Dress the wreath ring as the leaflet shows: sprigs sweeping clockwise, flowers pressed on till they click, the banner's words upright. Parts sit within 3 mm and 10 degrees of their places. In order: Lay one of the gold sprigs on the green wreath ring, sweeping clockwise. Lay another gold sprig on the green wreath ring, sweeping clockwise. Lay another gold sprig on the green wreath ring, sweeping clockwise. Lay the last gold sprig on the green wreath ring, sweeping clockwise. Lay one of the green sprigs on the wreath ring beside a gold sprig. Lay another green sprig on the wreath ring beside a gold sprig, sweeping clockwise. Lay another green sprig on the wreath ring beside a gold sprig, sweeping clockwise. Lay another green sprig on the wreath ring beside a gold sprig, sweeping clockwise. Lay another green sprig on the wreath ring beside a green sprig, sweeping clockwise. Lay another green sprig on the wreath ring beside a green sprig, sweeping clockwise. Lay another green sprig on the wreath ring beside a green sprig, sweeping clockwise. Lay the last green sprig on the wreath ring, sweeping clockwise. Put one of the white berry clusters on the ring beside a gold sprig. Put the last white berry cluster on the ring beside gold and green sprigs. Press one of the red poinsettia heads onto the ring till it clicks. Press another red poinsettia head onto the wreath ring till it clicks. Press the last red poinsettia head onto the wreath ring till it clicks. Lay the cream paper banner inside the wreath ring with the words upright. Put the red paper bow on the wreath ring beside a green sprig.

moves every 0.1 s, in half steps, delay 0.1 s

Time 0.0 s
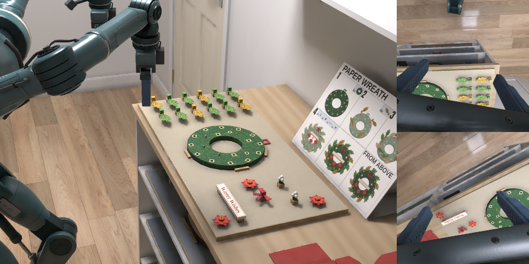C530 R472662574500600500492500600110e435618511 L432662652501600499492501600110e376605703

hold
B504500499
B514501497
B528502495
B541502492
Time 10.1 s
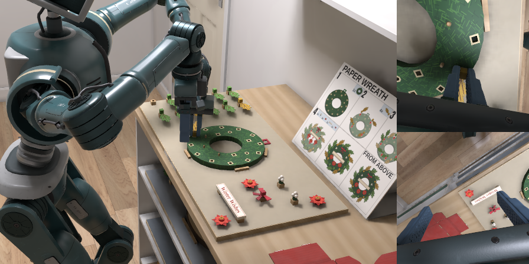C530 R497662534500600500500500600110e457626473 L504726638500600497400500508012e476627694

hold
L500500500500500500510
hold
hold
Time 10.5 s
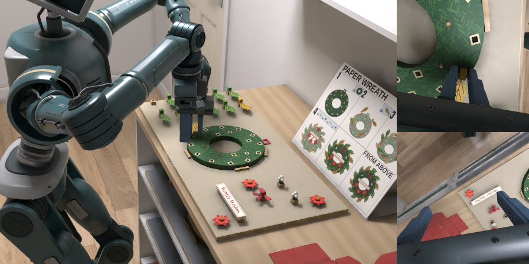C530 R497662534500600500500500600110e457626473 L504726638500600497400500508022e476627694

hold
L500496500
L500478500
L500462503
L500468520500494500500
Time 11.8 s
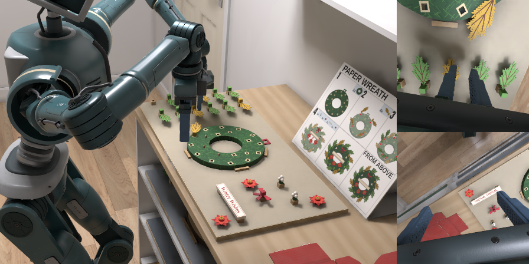C530 R497662534500600500500500600110e457625473 L503720673499600502403499477022e453629715

L499500557503486500500
L499504530503492500500
L501508508
L502506501
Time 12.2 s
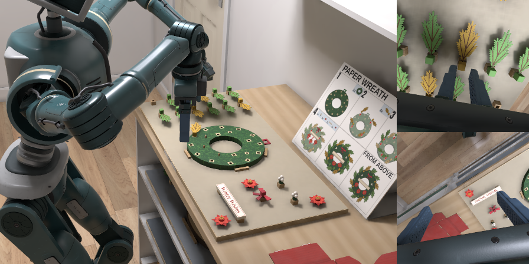C530 R497662534500600500500500600110e457625473 L502721686499600503406500465022e445633719

hold
hold
L501514498
L503526500503500500493
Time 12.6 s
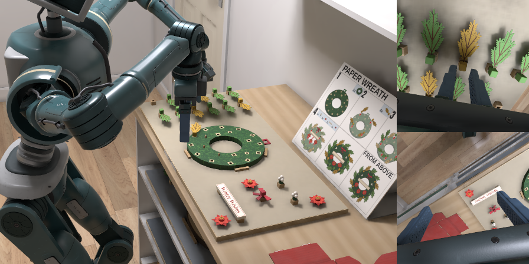C530 R497662534500600500500500600110e457625473 L502721686499600504406500465022e446633719

L503528500
L500520500500500500500
L498512499
hold
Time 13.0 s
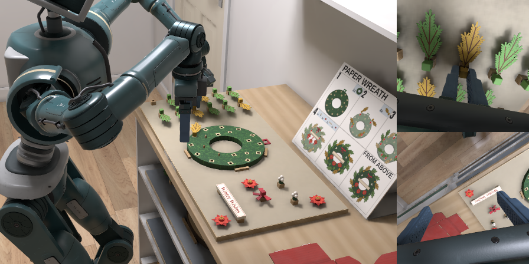C530 R497662534500600500500500600110e457625473 L503727686499600505406500465015e449633718

hold
hold
L500500500500500500497
L500502500
hold
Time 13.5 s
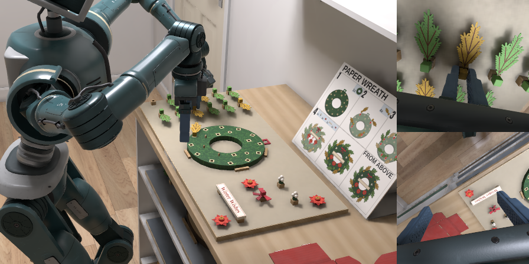C530 R497662534500600500500500600110e457625473 L503727686499600505406500465015e449633718

hold
hold
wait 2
L500498500
L500492500
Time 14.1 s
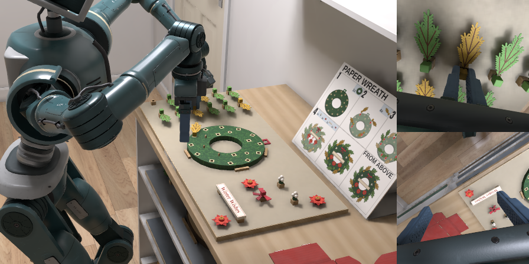C530 R497662534500600500500500600110e457625473 L503727686499600505406500465012e449633718

L500484500
L500478500
L500470500
L500464497500502500500
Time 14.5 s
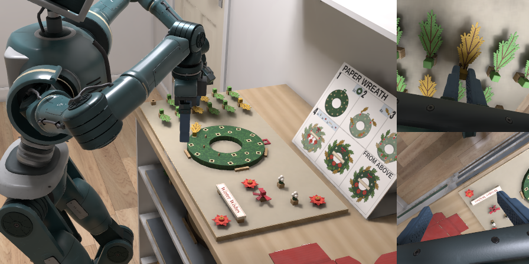C530 R497662534500600500500500600110e457625473 L503723686499600505406500465012e448633718

L505466481499514502500
L509474459499528502500
L514484430499548502500
L516496408498564503500
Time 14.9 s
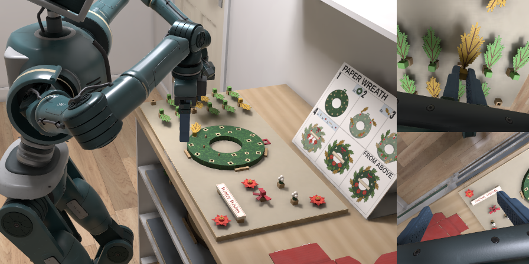C530 R497662534500600500500500600110e457625473 L504717680499600504402500479012e448629717

L518500392496574502500e572486450
L519502388496578502500
L518502385496580502500
L521500385496580502500
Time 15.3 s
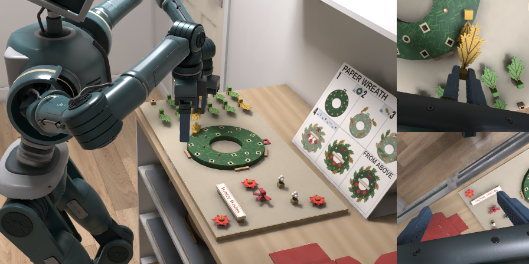C530 R497662534500600500500500600110e457625473 L508717656499600503406498535012e464625706

L523500383496580502500
L519500388497578500500e558524439
L513498419496560499500e539538467
L507498465e515524494
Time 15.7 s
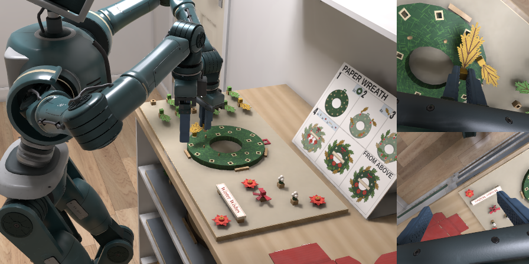C530 R497662533500600500500500600110e457626473 L512717632500600502442498582012e478626690

L502500497498504499500
hold
hold
hold
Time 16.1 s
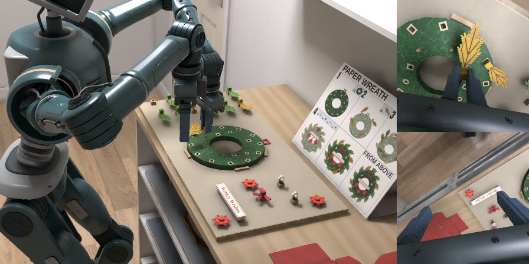C530 R497662534500600500500500600110e457625473 L512717630500600501447499585012e481630689

L495486516500500500500
L487470536
L477454558499502502500
L471444576e430474567
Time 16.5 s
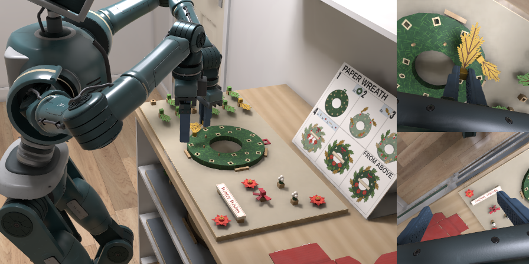C530 R497662533499600500500500600110e457625473 L510712635500600501447499585012e477628693

L468440589500502500500e415472570
L465444594500502500500
L466456590499504502500
L468468584
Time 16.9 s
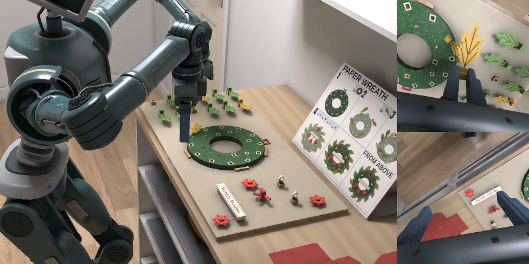C530 R497662533499600500500500600110e457625473 L503700654501600500449501586012e460624708

L475482564
L484490543
L493496525
hold
